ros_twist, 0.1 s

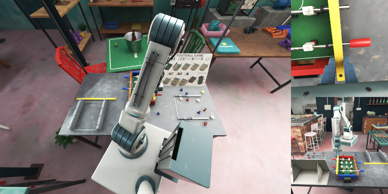R 78 -403 106, -1 1 -100, -91 -41 0, 15. Base. Head -67 56. Camera -49 84 812, 22 -51 -83, -92 -39 0

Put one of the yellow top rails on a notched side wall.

twist: {linear: {x: -0.001, y: 0.001, z: -0.050}, angular: {x: -0.07, y: -0.03, z: 0.00}}
gripper: {position: 0.007}
cmd_vel: {linear: {x: 0.000, y: 0.000}, angular: {z: 0.00}}
head: {pan: 0.00, tilt: 0.00}
